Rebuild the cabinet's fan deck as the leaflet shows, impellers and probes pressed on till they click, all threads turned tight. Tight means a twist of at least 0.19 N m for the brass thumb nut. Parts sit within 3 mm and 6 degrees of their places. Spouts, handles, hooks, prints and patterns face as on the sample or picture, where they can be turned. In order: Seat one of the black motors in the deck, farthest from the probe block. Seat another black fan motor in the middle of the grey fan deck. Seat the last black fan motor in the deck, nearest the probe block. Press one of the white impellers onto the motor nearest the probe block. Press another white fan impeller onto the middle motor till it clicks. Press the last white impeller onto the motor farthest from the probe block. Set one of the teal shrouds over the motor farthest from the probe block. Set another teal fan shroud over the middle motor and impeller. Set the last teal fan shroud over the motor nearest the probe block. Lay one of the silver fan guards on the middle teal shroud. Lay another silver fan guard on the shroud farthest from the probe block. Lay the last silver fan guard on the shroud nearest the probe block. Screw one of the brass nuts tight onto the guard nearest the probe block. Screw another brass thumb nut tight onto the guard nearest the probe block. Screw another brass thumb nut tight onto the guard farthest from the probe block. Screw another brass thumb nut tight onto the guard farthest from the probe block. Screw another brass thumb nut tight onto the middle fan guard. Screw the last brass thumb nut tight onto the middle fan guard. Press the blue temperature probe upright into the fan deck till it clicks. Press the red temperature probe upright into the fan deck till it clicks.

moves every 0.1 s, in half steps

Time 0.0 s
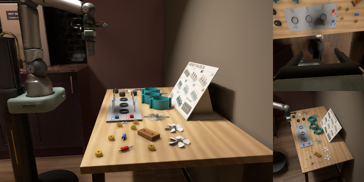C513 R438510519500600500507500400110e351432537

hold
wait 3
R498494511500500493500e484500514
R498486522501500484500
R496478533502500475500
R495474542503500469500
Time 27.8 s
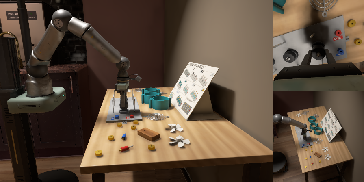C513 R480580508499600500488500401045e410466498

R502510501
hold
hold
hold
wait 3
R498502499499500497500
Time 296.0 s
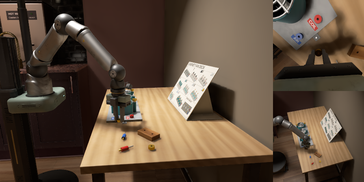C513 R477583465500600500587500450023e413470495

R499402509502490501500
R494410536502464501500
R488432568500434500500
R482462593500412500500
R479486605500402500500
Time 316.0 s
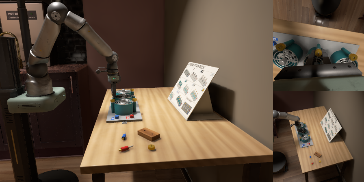C513 R463572538500600500478500597023e402455505

R501500498500608500500
R501500498500608500500
R500500500500608500500
R500500500500610500500
R500500500500610500500
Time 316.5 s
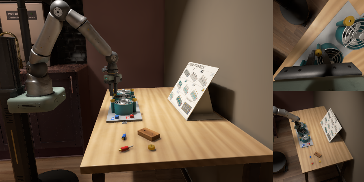C513 R463572538500600500572500569023e402450516

R500500500500608500500
R500500500500606500500
R501500498500606500500
R503500499500608500500
R503500499500608500500
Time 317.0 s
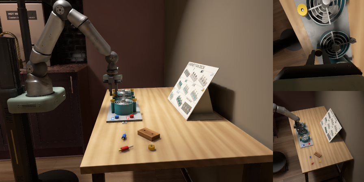C513 R463572538500600500597500474023e401448526

R503500499500608500500
R503500499500606500500
R503500499500606500500
R503500499500608500500
R503500499500608500500
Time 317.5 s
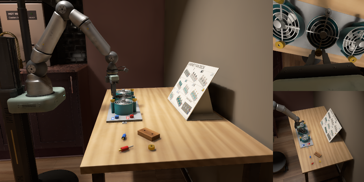C513 R462572538500600500527500404023e401447535

R503500499500608500500
R503500499500608500500
R503500499500606500500
R501500498500606500500
R501500498500608500500
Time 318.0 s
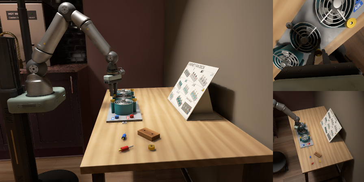C513 R463572538500600500432500427023e401447544

R501500498500608500500
R501500498500608500500
R501500498500608500500
R501500498500608500500
R501500498500606500500
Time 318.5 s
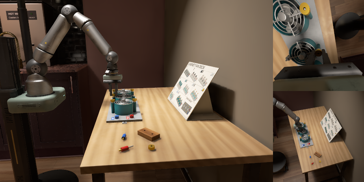C513 R463573538500600500401500511023e402449553

R501500498500606500500
R501502498500608500500
R501502498500608500500
R501502498500608500500e501512532
R501502498500608500500
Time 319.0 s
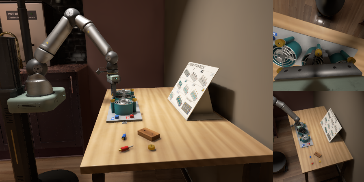C513 R463573538500600500468500595023e402452563

R501502498500606500500
R501502498500600500510
R501500498500562500500e503516533
hold
R497502501500502500500
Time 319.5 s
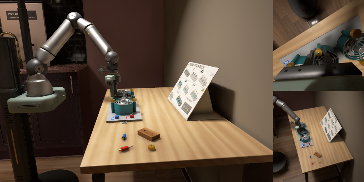C513 R463572538500600500535500594033e402455571

R497502501500492500500
R500500500500454500500
R500500500500414500500
R500500500500396500500
R500500500499392502500
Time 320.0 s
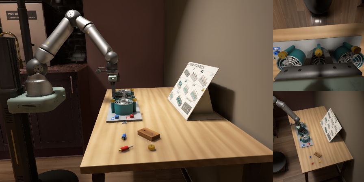C513 R463573538501600500492500600033e402452565

R500500500500392500500
R500500500500392500500
R500500500500392500500
R500500500500394500500
R498500499500394500500
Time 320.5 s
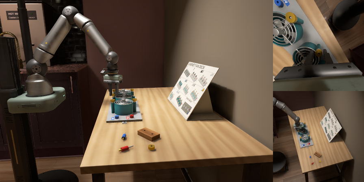C513 R463573538500600500406500534033e402449555

R500498500500392500500
R500498500500392500500
R500500500499394502500
R500500500499394502500
R502500501500392500500
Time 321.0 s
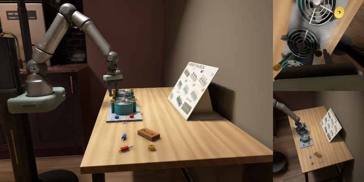C513 R463573538500600499422500437033e401448546

R500500500500392500500
R500500500500394500500
R500500500500394500500
R498500499500392500500
R500500500500392500500
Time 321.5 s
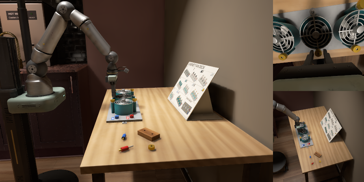C513 R463572538501600500514500401033e401447537

R500500500499394502500
R500500500499394502500
R500500500500392500500
R500500500500392500500
R500500500500394500500
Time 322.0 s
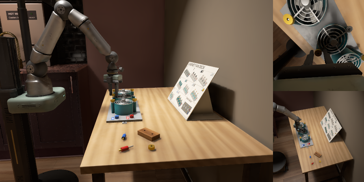C513 R463572538500600500592500461033e401448528

R500500500500394500500
R500500500500392500500
R500500500500392500500
R500500500500394500500
R500500500500394500500
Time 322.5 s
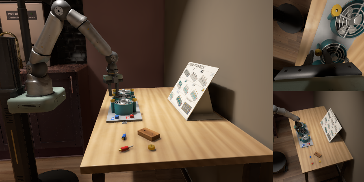C513 R463572538500600500587500550033e402450518

R500500500500392500500
R500500500500392500500
R500500500500394500500
R500500500500394500500
R500500500500400500500e503522454
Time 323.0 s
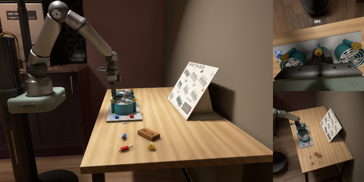C513 R463572538500600500492500600033e402454508

R500500500500438500500
hold
R499500502500498500500
R500500500500500500467
R500500500
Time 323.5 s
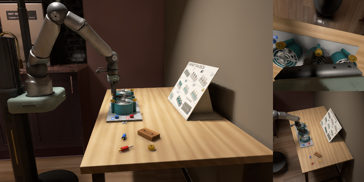C513 R463572538500600500465500594033e402456504

hold
hold
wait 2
R501500498500546500500
R501500498500592500500
R500500500500606500500
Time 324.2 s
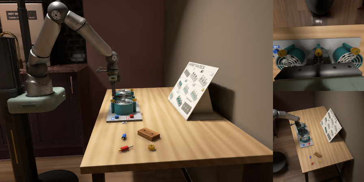C513 R463572538500600500498500600023e402454507

R500500500500608500500
R500500500500608500500
R500500500500606500500
R500500500500606500500
R500500500500606500500
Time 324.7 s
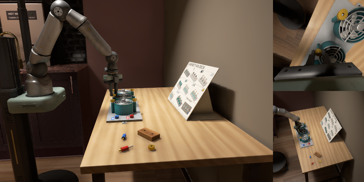C513 R463572538500600500584500554023e402450518

R500500500500606500500
R500502500500608500500
R502502501500606500500
R502502501500606500500
R502502501500606500500
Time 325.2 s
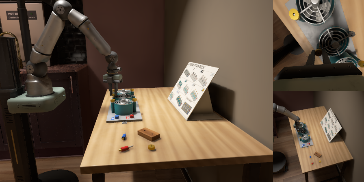C513 R463572538500600500594500466023e401448528

R503502499500606500500
R503502499500608500500
R503502499500608500500
R503502499500606500500
R503502499500606500500
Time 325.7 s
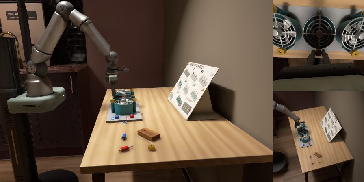C513 R462572538500600500509500400023e401447537

R503502499500608500500
R503502499500606500500
R503502499500606500500
R503502499500606500500
R502502497500608500500
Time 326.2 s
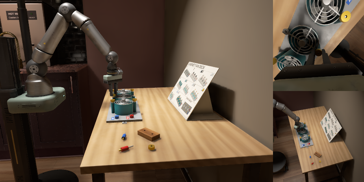C513 R462572538500600500420500440023e401448545

R502502497500608500500
R502502497500606500500
R501502498498606499500
R501502498498608499500
R501502498500608500500
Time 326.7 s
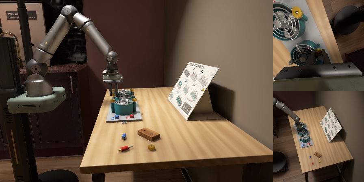C513 R463572538500600500407500538023e401449555

R501502498500606500500
R501502498500606500500
R501502498499606502500
R501502498499600502500
R501502498500570500500
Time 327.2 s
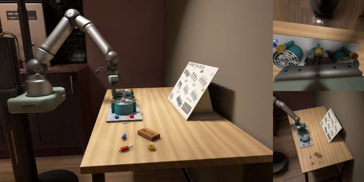C513 R463572538500600500482500598023e402452565

R501502498500538500500
R501502498500522500500
R501502498500518500500
R501502498500518500500
R501502498500522500500
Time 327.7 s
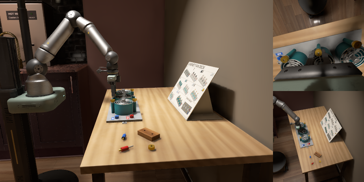C513 R463573538500600500509500600023e402454568

R500502500500534500500
R500502500500546500500e502514527
R500502500500532500500
hold
hold
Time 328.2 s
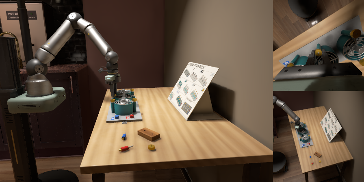C513 R463573538500600500535500594023e402456572

R500502500500500500510
hold
R500500500500492500500
R500500500500454500500
R500500500500416500500
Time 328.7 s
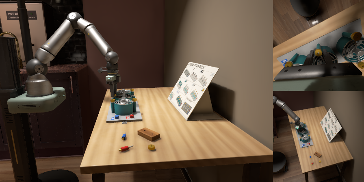C513 R463573538500600500521500598033e402455571

R498500499500398500500
R500500500500396500500
R500500500500396500500
R501500498500396500500
R498500499500396500500
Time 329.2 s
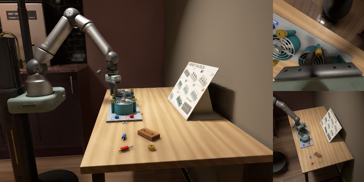C513 R463573538500600500430500572033e402451560

R500498500500396500500
R500500500500396500500
R502500501500396500500
R500500500500396500500
R500500500500402500500
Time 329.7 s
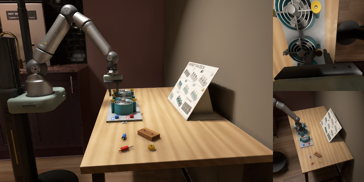C513 R463573538500600500402500480033e401448550

R500500500500440500500
R500500500500480500500
hold
R500500500500502500467
hold
